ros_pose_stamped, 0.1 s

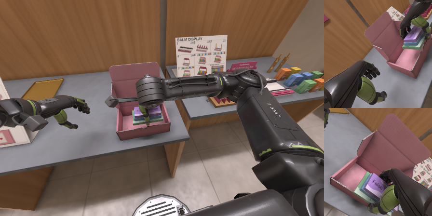R 436 -28 983, 0 -1 -100, 100 -1 0, 69, tips 16 4 124, 21 89 125, 4 89 125, -12 89 122, -28 84 109. L 444 218 1018, 17 -9 -98, -85 48 -19, 50, tips 15 -14 124, 21 -79 126, 4 -80 125, -12 -79 121, -28 -82 109. Base. Camera 101 -16 1357, 68 -16 -71, -23 -97 0
right_pose: {position: {x: 0.4362, y: -0.0279, z: 0.9833}, orientation: {x: 0.710, y: 0.705, z: -0.002, w: 0.002}}
right_gripper: {position: 0.0693}
right_thumb: {thumb_x: 0.0157, thumb_y: 0.0044, thumb_z: 0.1242}
right_index: {index_x: 0.0210, index_y: 0.0886, index_z: 0.1252}
right_middle: {middle_x: 0.0041, middle_y: 0.0888, middle_z: 0.1249}
right_ring: {ring_x: -0.0125, ring_y: 0.0889, ring_z: 0.1217}
right_little: {little_x: -0.0276, little_y: 0.0841, little_z: 0.1095}
left_pose: {position: {x: 0.4443, y: 0.2177, z: 1.0181}, orientation: {x: -0.502, y: 0.859, z: -0.083, w: 0.051}}
left_gripper: {position: 0.0503}
left_thumb: {thumb_x: 0.0150, thumb_y: -0.0140, thumb_z: 0.1244}
left_index: {index_x: 0.0208, index_y: -0.0790, index_z: 0.1256}
left_middle: {middle_x: 0.0040, middle_y: -0.0796, middle_z: 0.1252}
left_ring: {ring_x: -0.0122, ring_y: -0.0795, ring_z: 0.1214}
left_little: {little_x: -0.0276, little_y: -0.0816, little_z: 0.1095}
base: {forward: 0.0000, left: 0.0000, turn_left: 0.000}

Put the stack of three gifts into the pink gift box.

right_pose: {position: {x: 0.4733, y: -0.0189, z: 0.9542}, orientation: {x: 0.709, y: 0.705, z: 0.001, w: 0.000}}
right_gripper: {position: 0.0546}
right_thumb: {thumb_x: 0.0155, thumb_y: 0.0196, thumb_z: 0.1243}
right_index: {index_x: 0.0217, index_y: 0.0796, index_z: 0.1252}
right_middle: {middle_x: 0.0048, middle_y: 0.0838, middle_z: 0.1246}
right_ring: {ring_x: -0.0133, ring_y: 0.0869, ring_z: 0.1217}
left_pose: {position: {x: 0.4444, y: 0.2170, z: 1.0179}, orientation: {x: -0.502, y: 0.859, z: -0.083, w: 0.051}}
left_gripper: {position: 0.0504}
left_thumb: {thumb_x: 0.0152, thumb_y: -0.0149, thumb_z: 0.1246}
left_index: {index_x: 0.0208, index_y: -0.0791, index_z: 0.1256}
left_middle: {middle_x: 0.0041, middle_y: -0.0797, middle_z: 0.1253}
left_ring: {ring_x: -0.0122, ring_y: -0.0792, ring_z: 0.1214}
left_little: {little_x: -0.0277, little_y: -0.0812, little_z: 0.1095}
base: {forward: 0.0000, left: 0.0001, turn_left: 0.000}
